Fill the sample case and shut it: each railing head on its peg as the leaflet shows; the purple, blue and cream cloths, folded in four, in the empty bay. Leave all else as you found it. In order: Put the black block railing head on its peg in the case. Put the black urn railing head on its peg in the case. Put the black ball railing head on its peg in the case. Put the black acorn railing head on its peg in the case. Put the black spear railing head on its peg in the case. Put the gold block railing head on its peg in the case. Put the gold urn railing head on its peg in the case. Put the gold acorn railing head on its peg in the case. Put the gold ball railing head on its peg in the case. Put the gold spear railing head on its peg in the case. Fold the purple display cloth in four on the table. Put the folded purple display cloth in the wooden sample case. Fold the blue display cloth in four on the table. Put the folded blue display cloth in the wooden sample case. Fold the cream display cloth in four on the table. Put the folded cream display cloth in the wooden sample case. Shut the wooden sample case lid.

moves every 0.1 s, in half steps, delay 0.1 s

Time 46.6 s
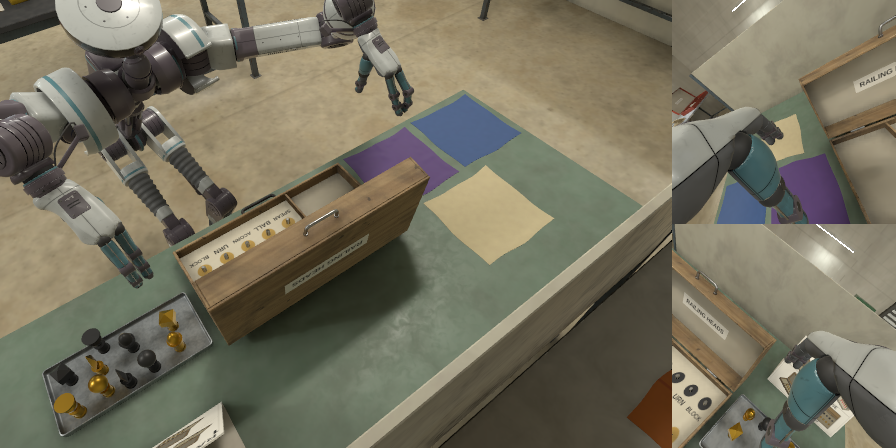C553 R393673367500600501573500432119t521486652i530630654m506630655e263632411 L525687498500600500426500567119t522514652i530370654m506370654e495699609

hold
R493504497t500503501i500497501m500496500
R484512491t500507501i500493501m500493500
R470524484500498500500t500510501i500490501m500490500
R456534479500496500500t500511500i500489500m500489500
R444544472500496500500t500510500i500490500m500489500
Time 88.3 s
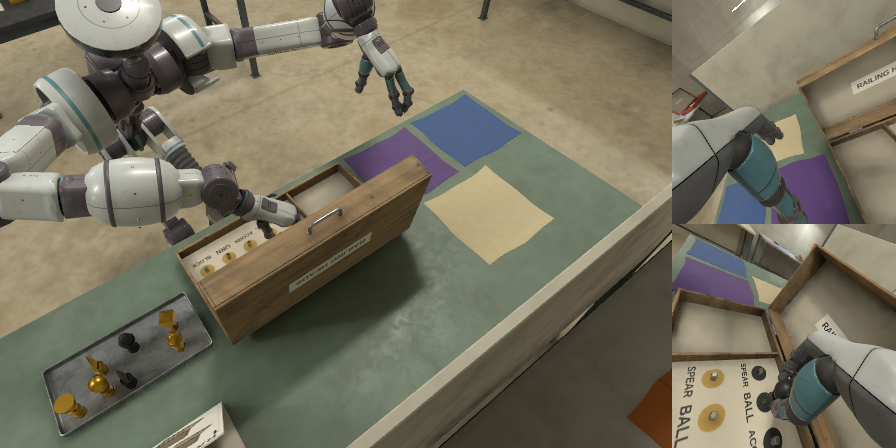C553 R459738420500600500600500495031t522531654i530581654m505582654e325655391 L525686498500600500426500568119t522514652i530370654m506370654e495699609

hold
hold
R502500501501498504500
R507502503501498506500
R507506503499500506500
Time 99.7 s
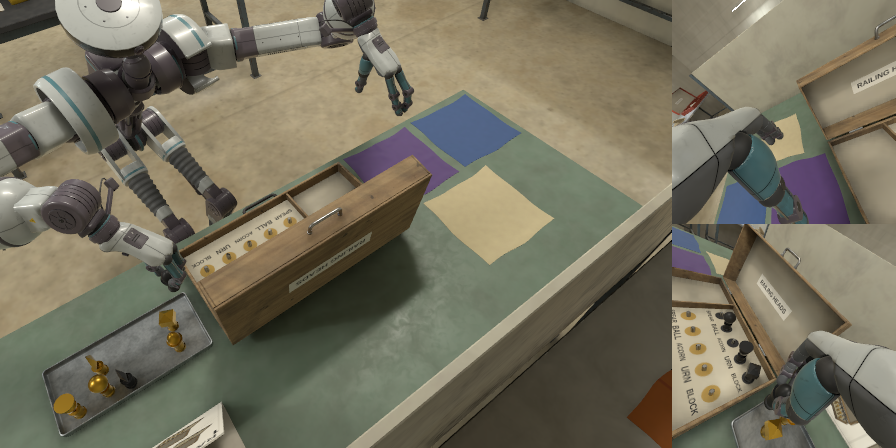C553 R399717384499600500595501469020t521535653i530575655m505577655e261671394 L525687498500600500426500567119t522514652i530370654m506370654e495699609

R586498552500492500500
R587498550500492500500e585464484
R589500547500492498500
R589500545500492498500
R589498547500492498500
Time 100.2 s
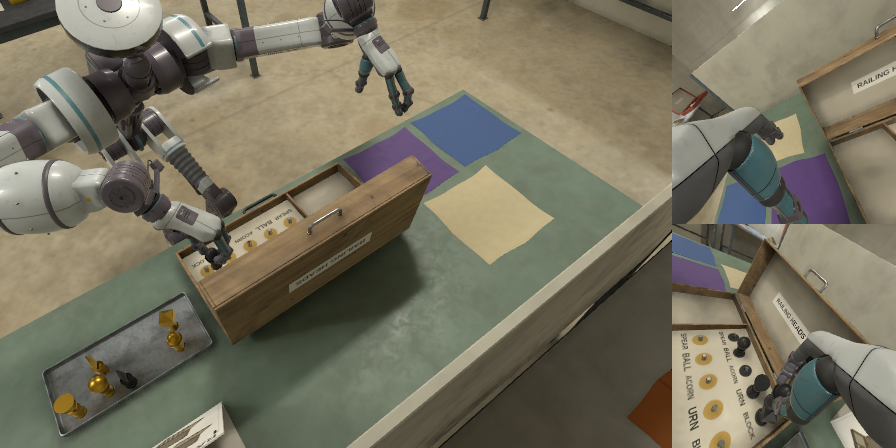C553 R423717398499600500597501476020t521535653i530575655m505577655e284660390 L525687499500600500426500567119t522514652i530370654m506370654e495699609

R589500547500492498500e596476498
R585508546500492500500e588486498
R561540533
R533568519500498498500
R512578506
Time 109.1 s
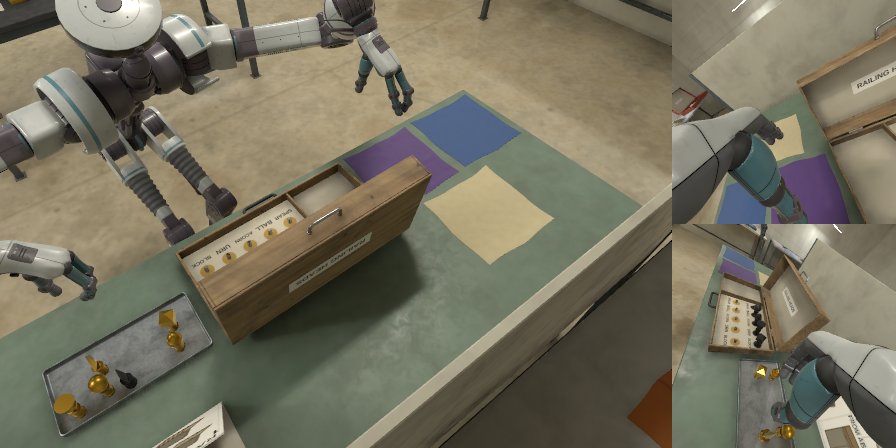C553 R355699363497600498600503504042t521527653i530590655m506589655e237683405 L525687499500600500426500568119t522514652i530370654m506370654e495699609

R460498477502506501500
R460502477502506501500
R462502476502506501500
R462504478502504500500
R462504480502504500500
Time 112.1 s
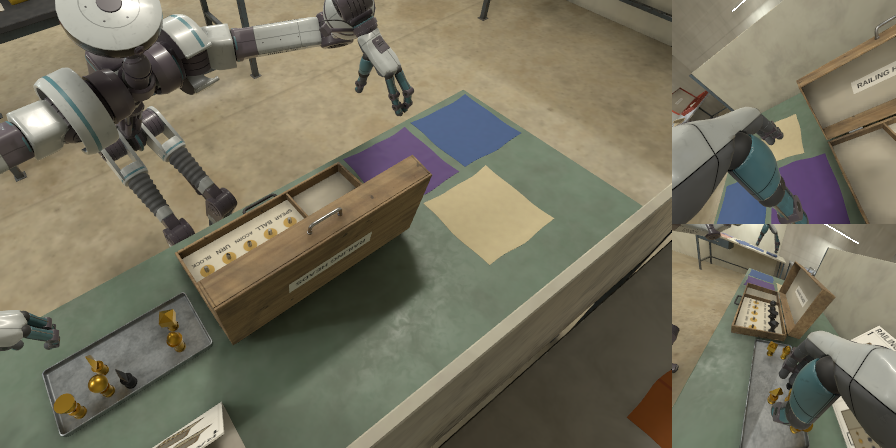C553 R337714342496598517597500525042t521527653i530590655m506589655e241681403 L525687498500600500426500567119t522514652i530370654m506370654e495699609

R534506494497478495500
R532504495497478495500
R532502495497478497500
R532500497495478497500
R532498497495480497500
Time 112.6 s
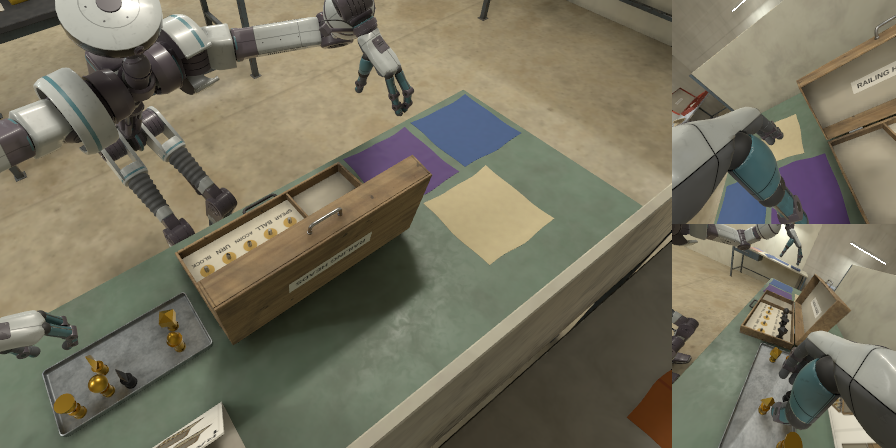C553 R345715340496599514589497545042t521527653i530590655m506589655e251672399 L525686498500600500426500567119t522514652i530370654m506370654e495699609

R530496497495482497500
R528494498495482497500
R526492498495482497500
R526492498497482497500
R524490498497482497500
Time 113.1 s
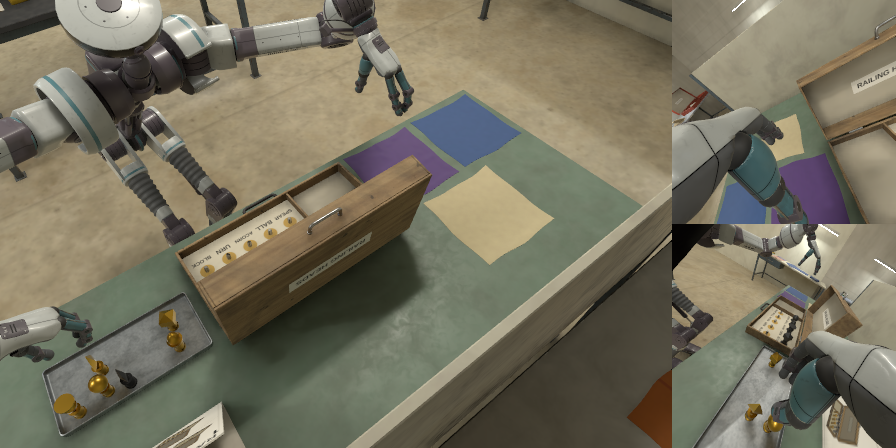C553 R353714339498600509580497560042t521527653i530590655m506589655e260667396 L525687498500600500426500567119t522514652i530370654m506370654e495699609

R522492499496484499500
R522490497496486499500
R520490499496486499500
R518488500496486499500
R518488498496488499500
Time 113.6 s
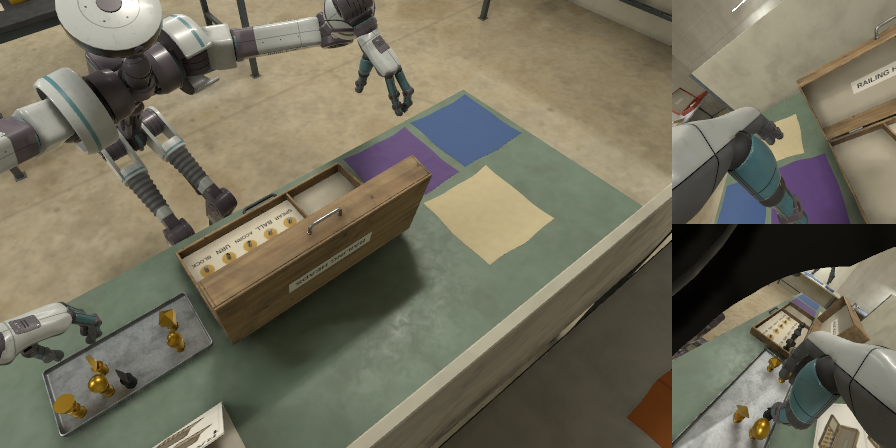C553 R359711339498600505570498571042t521527653i530590655m506589655e268663394 L525687498500600500426500567119t522514652i530370654m506370654e495699609

R516490498498490499500
R514490499498490499500
R512490499498492499500
R510490500498492499500
R508492500498492499500
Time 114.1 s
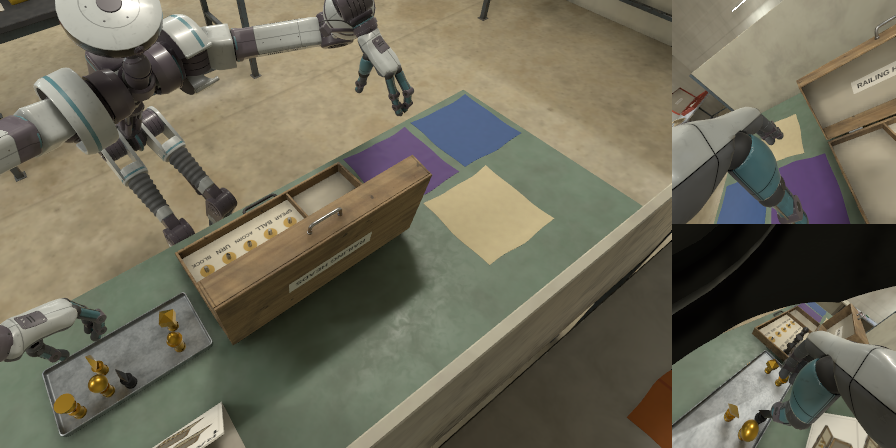C553 R363708339500600502564498577042t521527653i530590655m506589655e274660393 L525687498500600500426500567119t522514652i530370654m506370654e495699609

R508492498498494499500
R508494498498496500500
R506496501498496500500
R504496501498496500500
hold
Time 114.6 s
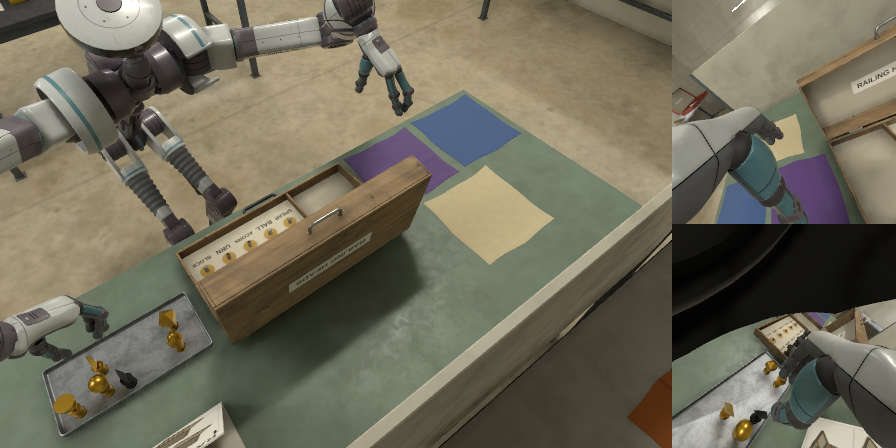C553 R365707338500600500560500580042t521527653i530590655m506589655e277659392 L525687498500600500426500567119t522514652i530370654m506370654e495699609

R502498500
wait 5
R502500501
R504502501
hold
hold
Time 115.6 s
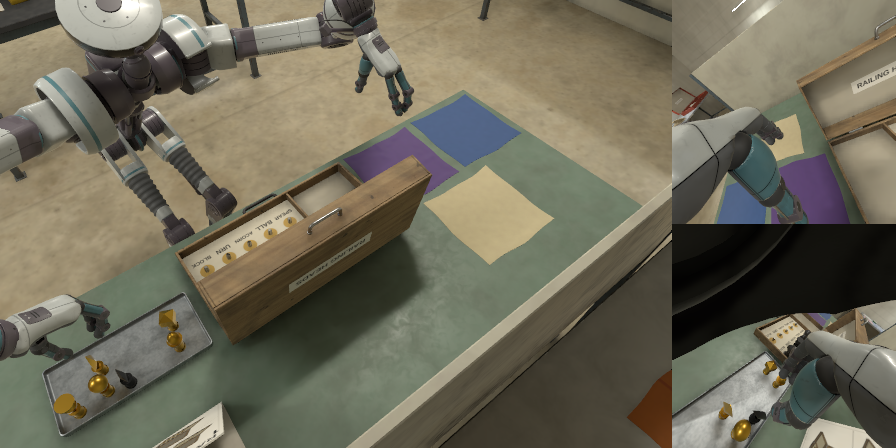C553 R366706339500600500559500581042t521527653i530590655m506589655e277659392 L525687498500600500426500567119t522514652i530370654m506370654e495699609

hold
R502506500502500501500t500503500i500497500m500497500
R503516497503500505500t500506500i500493500m500493500
R507528494507502511500t500510500i500490500m500490500
R510536491511504512500t500504500i500495500m500495500
R514544489514504515500t500503500i500495500m500495500
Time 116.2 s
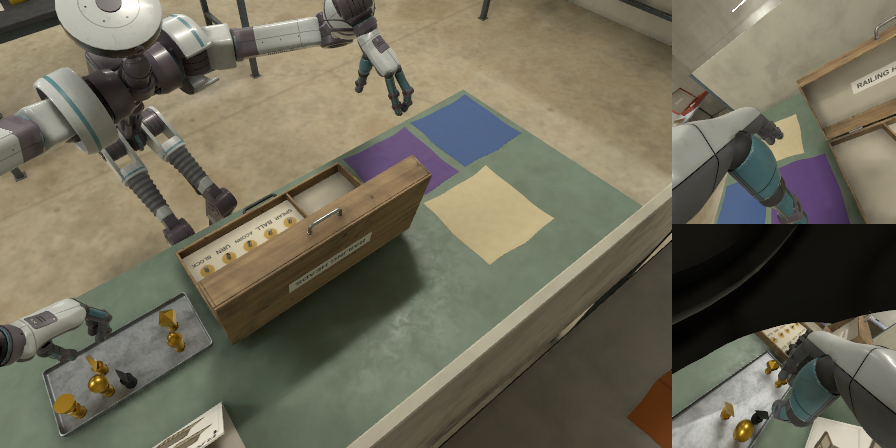C553 R366710338496600503560500580030t521532653i530583655m506583655e281659391 L525686499500600500426500567119t522514652i530370654m506370654e495699609

R513550487512504518500t500499500i500499500m500499500
R514554489513502520500t500502499i500497499
R512554491512502518500t500501500i500498500m500499500
R510554491511504514500t500500501i499500500m500499500
R506552492509502510500t500503500i500498500
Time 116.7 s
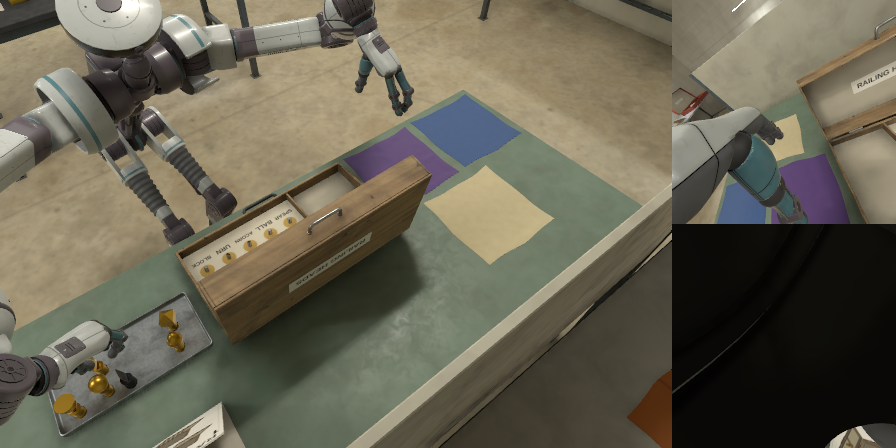C553 R369723336481597515562500579023t521536653i530578654m506580655e297663387 L525687499500600500426500567119t522514652i530370654m506370654e495699609

R503546495t500501500i499500500
R502538500500500502500t500502500i500499500
R500528500i500501500
R498518500
R500508500
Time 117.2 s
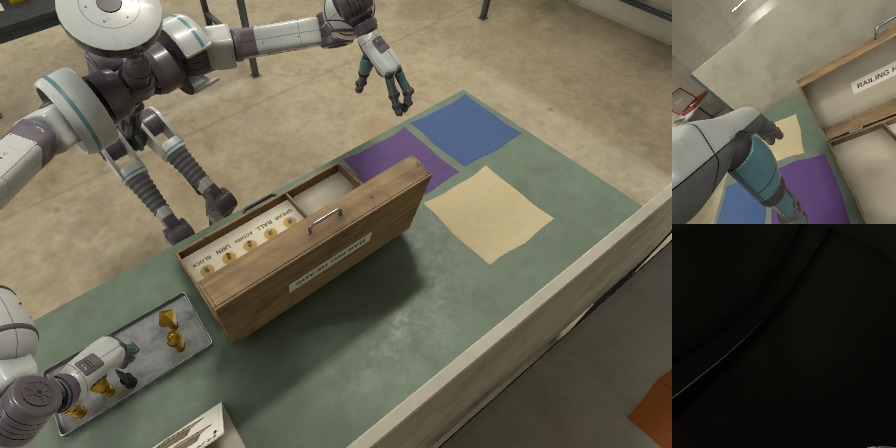C553 R370734335476595520563499578021t521537653i530578654m506579655e303669385 L525686498500600500426500567119t522514652i530370654m506370654e495699609

hold
R500500500
hold
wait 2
R498500499
R495500497
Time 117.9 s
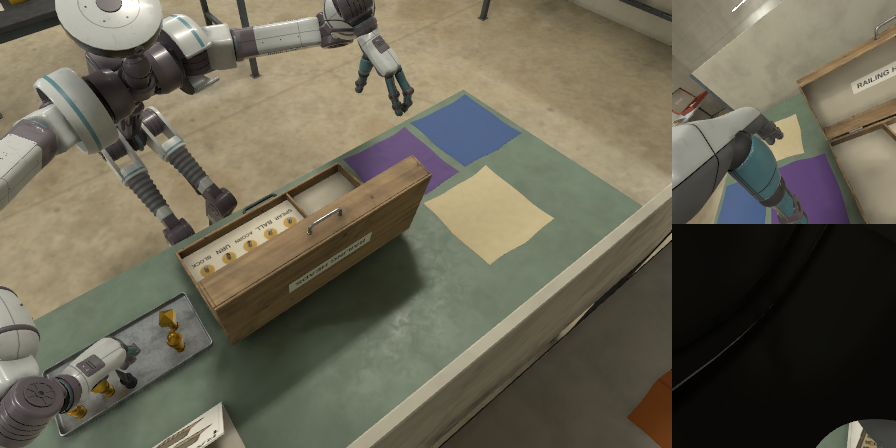C553 R370735335476595520563500578021t521537653i530578654m506579655e302669385 L525687498500600500426500567119t522514652i530370654m506370654e495699609

hold
hold
hold
R500502500
R500508500
R500514500
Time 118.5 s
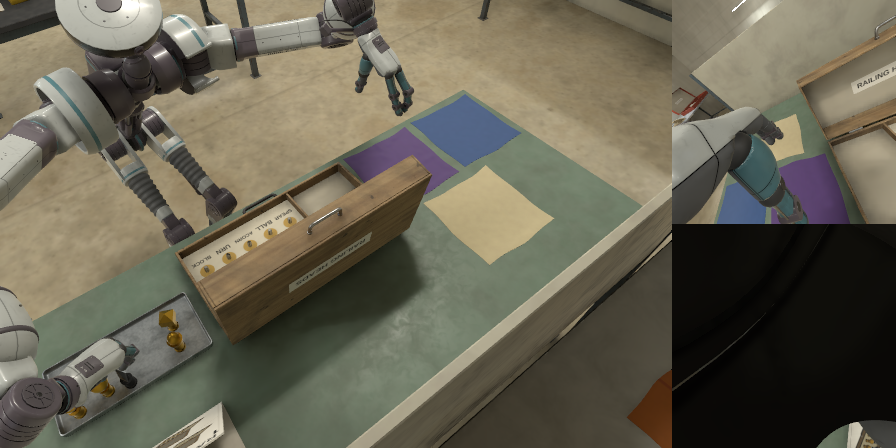C553 R370735334476595520563500578021t521537653i530578654m506579655e302669385 L525687499500600500426500567119t522514652i530370654m506370654e495699609

R500518500
R500522500
R500526500
R500528500
R500528502
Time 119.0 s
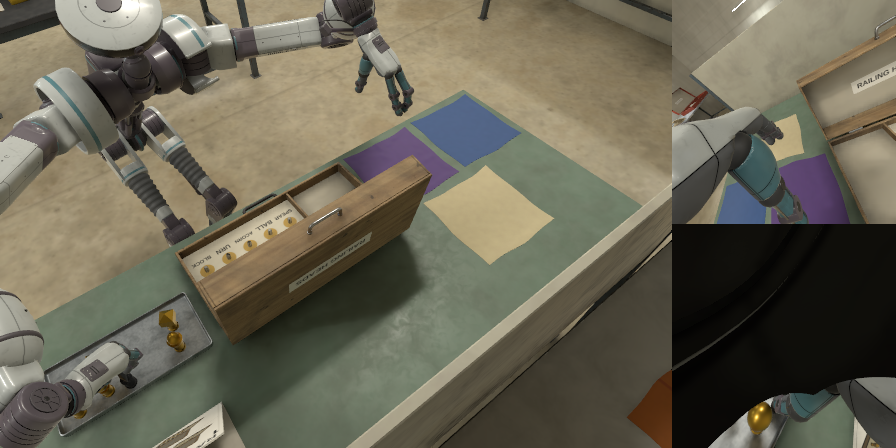C553 R369741334476595520563500578021t521537653i530578654m506579655e302671385 L525687499500600500426500567119t522514652i530370654m506370654e495699609

R502524501
R502518500
R502512500e499514496
R500510500e493516497
hold
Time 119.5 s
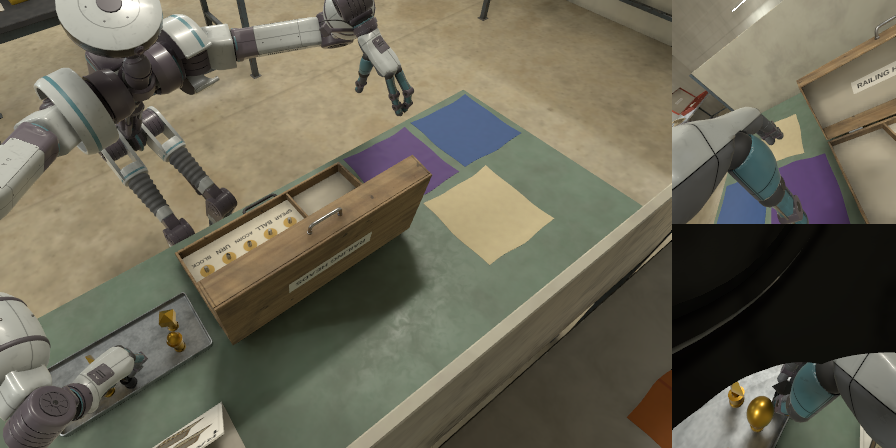C553 R370746335476595520563500578021t521538653i530578654m506579655e303674384 L525687499500600500426500567119t522514652i530370654m506370654e495699609

hold
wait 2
Rt500504500i500497500m500496500
R500500502t500506500i500496500m500495500
Ri500496500m500495500
Rt500505500i500496500m500495500
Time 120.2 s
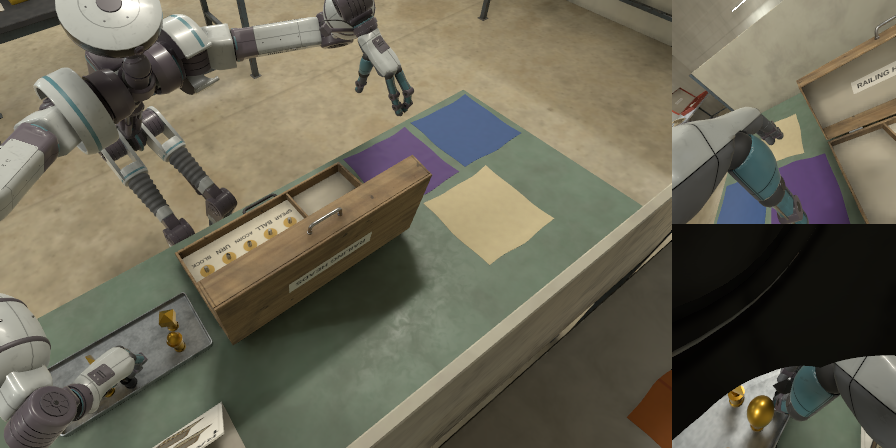C553 R370747335476595520563500578015t521540654i530576654m506576655e302676384 L525687498500600500426500567119t522514652i530370654m506370654e495699609

Rt500505500i500496500m500495500
Rt500505500i500495500m500499500
Rt500503499i500499500m500499499
Rt500507497i500497498m500498498
Rt501511496i500494498m500495498
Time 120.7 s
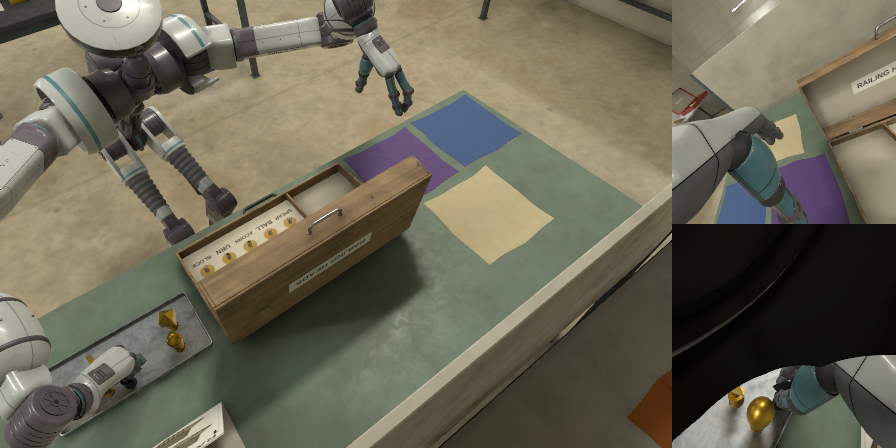C553 R370747335476595520563500578008t521544654i530573655m506573655e302675384 L525687499500600500426500567119t522514652i530370654m506370654e495699609

Rt501509497i500495498m500496498
R502500500m500496499
hold
hold
hold
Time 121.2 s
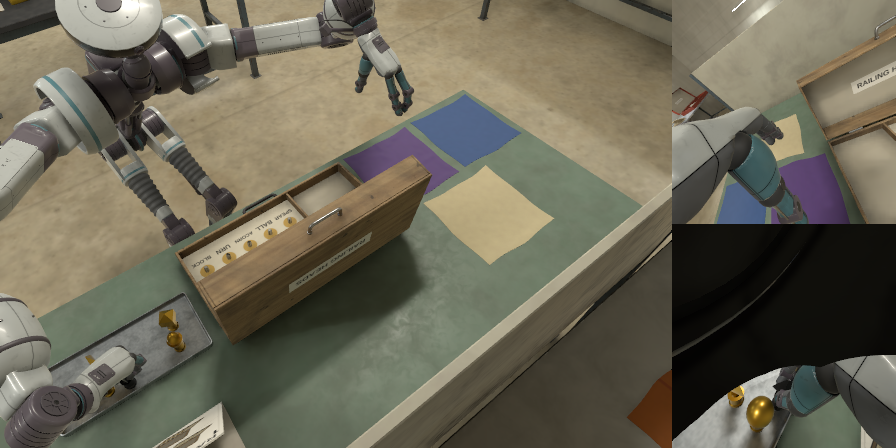C553 R370747335476595520563500578007t522545653i530572654m506572655e302676384 L525687499500600500426500567119t522514652i530370654m506370654e495699609

R500486500
R500470500
R500446500
R500428502
R500412502t500509497i499495498
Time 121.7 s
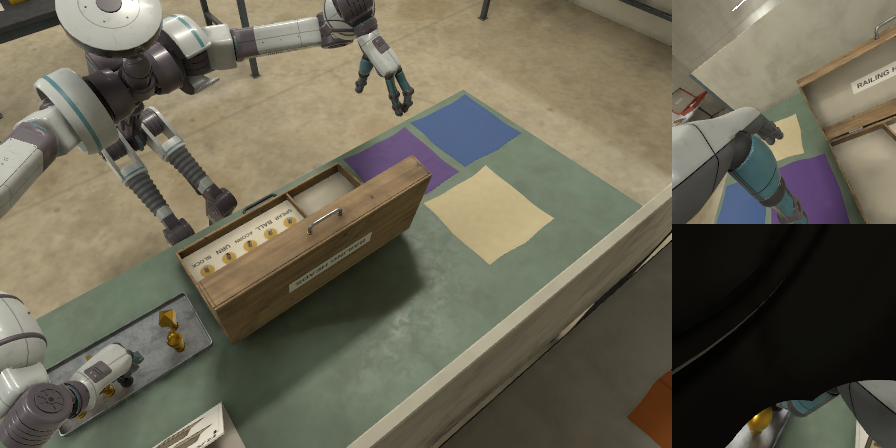C553 R370741335476595520563500578007t522545653i530572654m506572655e301673384 L525687498500600500426500567119t522514652i530370654m506370654e495699609

R503406503500502500500t501510497i499494498m500496498
R513410520500508500500t501511497i500493498m500495498
R524424540500516502500i500493498
R535454562500524500500
R545484578500530500500
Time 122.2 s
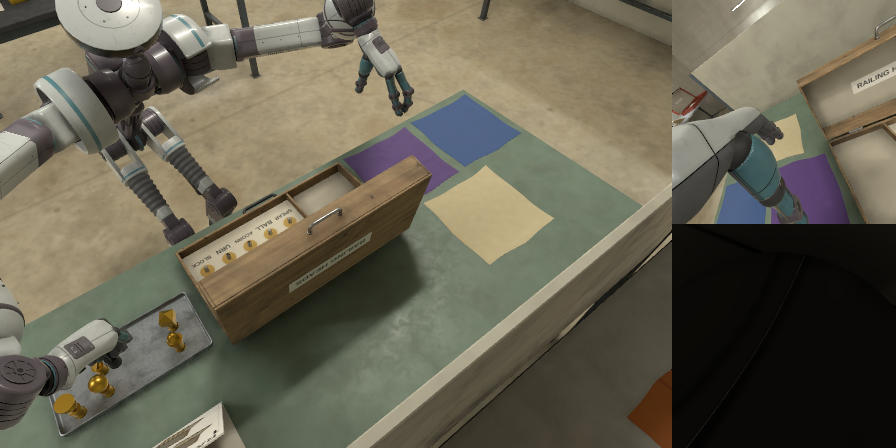C553 R373718339477595521567500574006t521545653i530572654m505572655e298664387 L525687498500600500426500567119t522514652i530370654m506370654e495699609

R549500585502534500500
R551500587501534498500
R551500587501534496500e444488515
R551500587501534498500
R552500584501536498500
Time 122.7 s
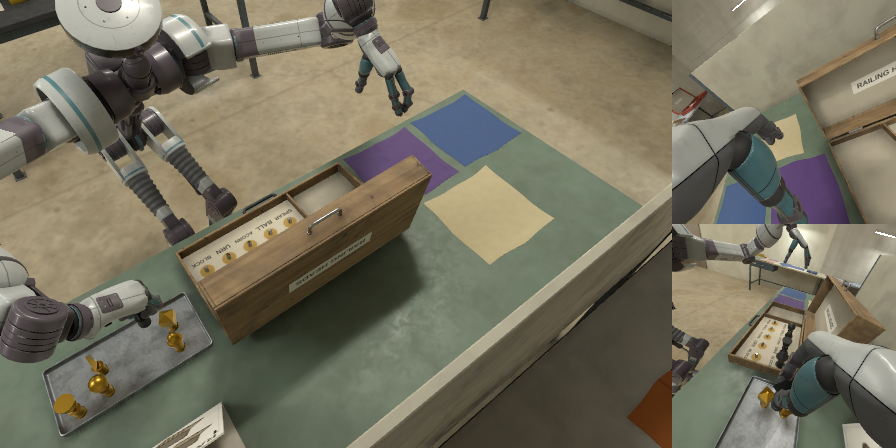C553 R386716361483595526586501551006t521545653i530572654m505572655e282660391 L525687498500600500426500567119t522514652i530370654m506370654e495699609

R554502582500536498500
R557502579499534496500
R560500574501534496500
R565500567501536498500
R570500562500536498500
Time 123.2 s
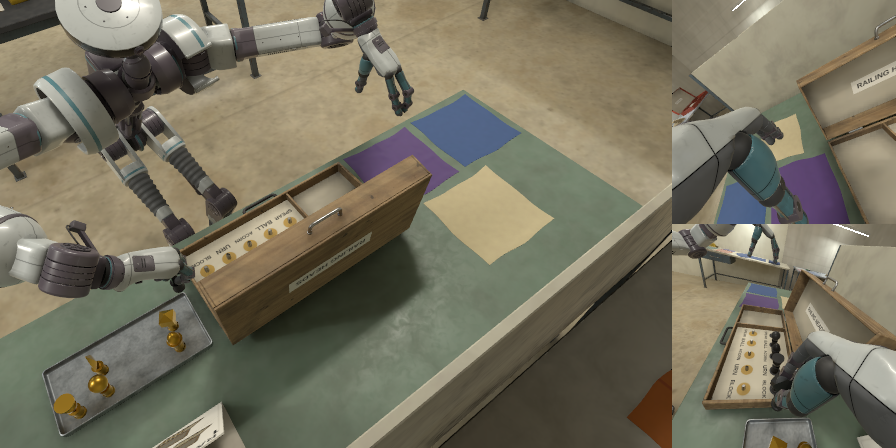C553 R401716383493595530598501522006t521545653i530572654m505572655e275655394 L525687498500600500426500567119t522514652i530370654m506370654e495699609

R575502557500534498500
R578500554500534498500e543438519
R579500549499534496500e555426526
R581500547500534498500e562428527
R581502547500534498500e565442522
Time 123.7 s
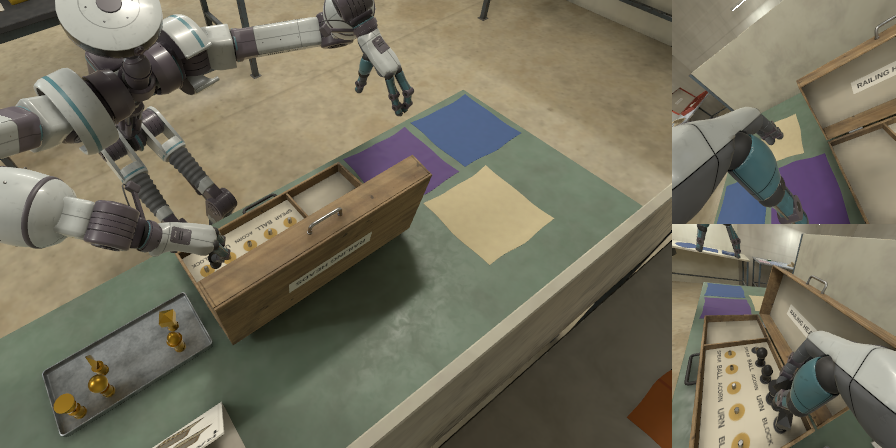C553 R421716398502595531600501490006t521545653i530572654m505572655e285640399 L525687498500600500426500567119t522514652i530370654m506370654e495699609

R581502549500536498500e569448523
R579502549500534498500e579442531
R581500549498534499500e588434541
R577500548498532499500e591436547
R574500546500530498500e581466530
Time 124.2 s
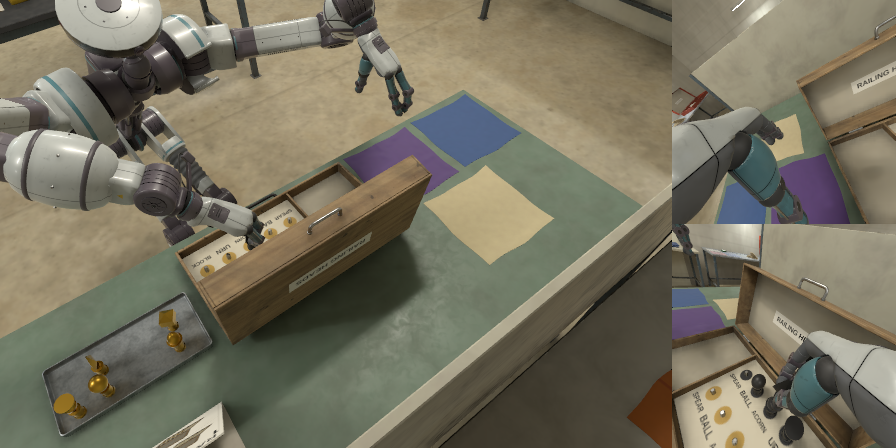C553 R443716411512595529591501460006t521545653i530572654m505572655e305625407 L525686498500600500426500567119t522514652i530370654m506370654e495699609

R574500546500530498500e569512496
R576504546500532500500e568554466
R573502541500532498500e566572456
R566502536500528498500e563584454
R558500536500524498500e561600451
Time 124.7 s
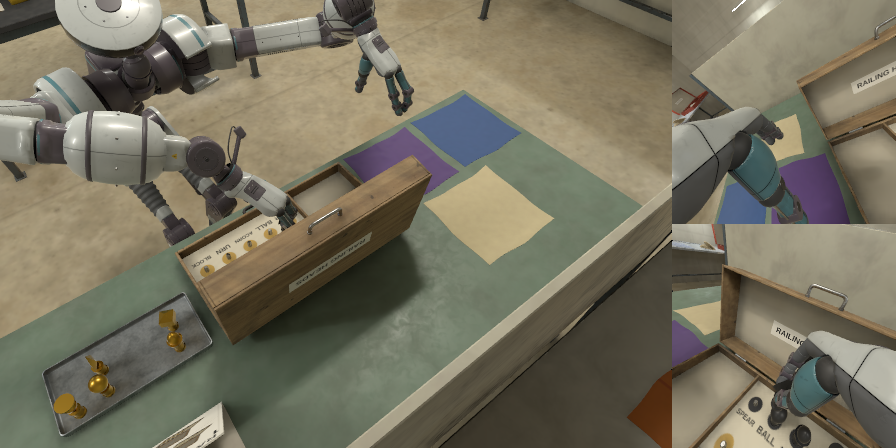C553 R463717423519595524576501435006t521545653i530572654m505572655e324630405 L525686498500600500426500567119t522514652i530370654m506370654e495699609

R546524528500518498500e557612452
R533558519500514498500e549622454
R519578512500508498500e539606466
R507576504e522574479
R500560502e512544489
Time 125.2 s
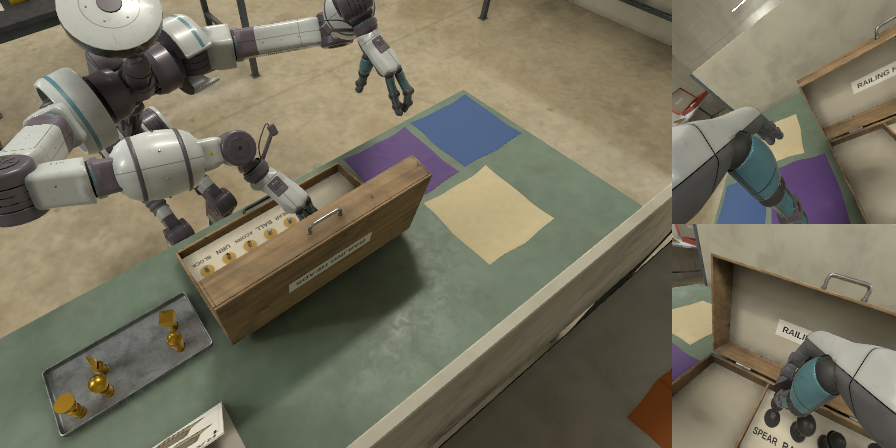C553 R474727429523595520565500424006t521545653i530572654m505572655e339658393 L526687498500600500426500567119t522514652i530370654m506370654e495699609

R499542502e504526493
R499524502e503514497
hold
hold
hold
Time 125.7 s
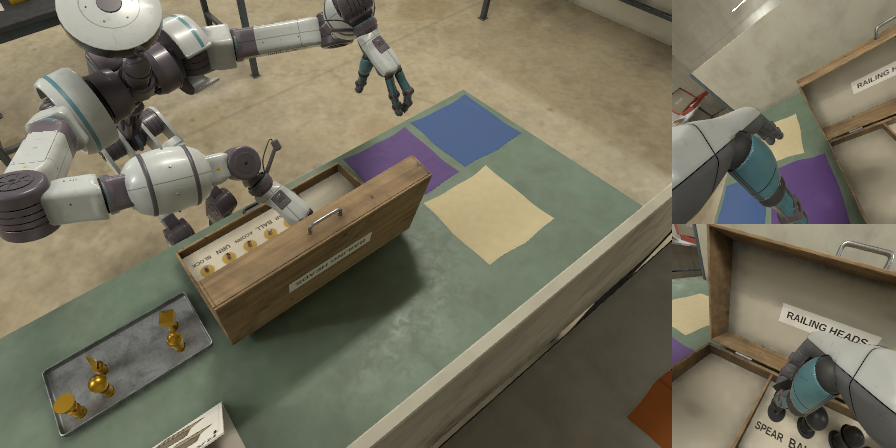C553 R474737430524595520565500424006t521545653i530572654m505572655e340665391 L525687499500600500426500567119t522514652i530370654m506370654e495699609

R498500500
R498504500t500510497m501495498
R496506501498500500500t500509497i500494498
R496506499m501496498
R496506501498500500500i500495498
